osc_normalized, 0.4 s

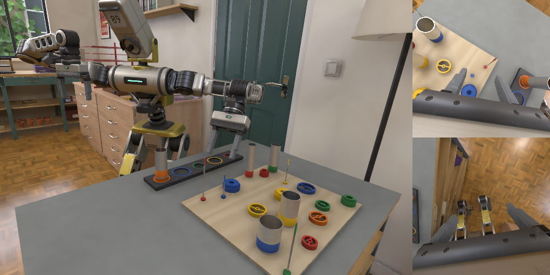R 312 -139 264, 0 0 -100, 0 -100 0, 110. L 404 479 157, 51 -12 -85, -22 -98 1, 64. Base. Camera 1043 619 427, -91 -27 -32, -30 95 4

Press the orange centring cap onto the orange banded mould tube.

[0.000, 0.000, 0.000, 0.000, 0.000, 0.000, -1.00, 0.053, 0.624, -0.053, -0.006, -0.085, 0.390, -0.16, 0.000, 0.000, 0.000]
